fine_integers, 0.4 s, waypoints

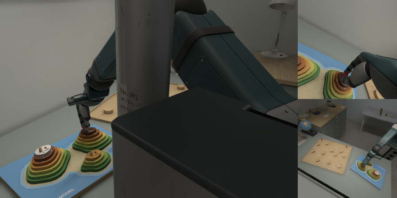R 160 689 97, -4 0 -100, 22 98 -1, 3, tips 15 34 124, 16 58 125, 7 45 62. Base. Camera -224 -1 541, 64 65 -40, 72 -70 3
15985,68942,9709,-3404,-30842,51,262,1539,3394,12424,1580,5835,12505,695,4477,6247,0,0,0

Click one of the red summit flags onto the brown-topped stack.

15990,68960,9594,-3406,-30839,71,627,1533,3051,12432,1573,6169,12522,692,4485,6247,4,0,1
